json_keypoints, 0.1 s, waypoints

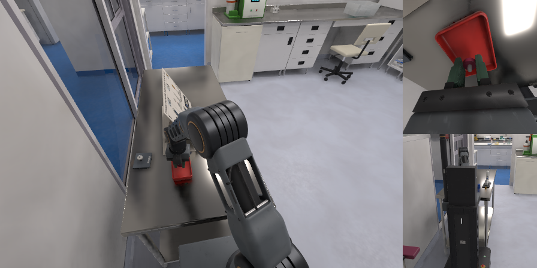R 508 165 55, 0 0 -100, -21 -98 0, 23. Base. Head -10 45. Camera 19 152 721, 70 -12 -71, -17 -99 0
{"arm": {"points": [508.2, 164.8, 175.4, 513.1, 185.8, 55.4, 503.9, 143.3, 55.5]}, "base": [0.0, 0.0, 0.000], "head": [-0.173, 0.786]}

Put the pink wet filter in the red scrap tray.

{"arm": {"points": [509.5, 161.8, 152.3, 512.0, 171.1, 32.3, 507.9, 151.6, 32.4]}, "head": [-0.186, 0.779]}
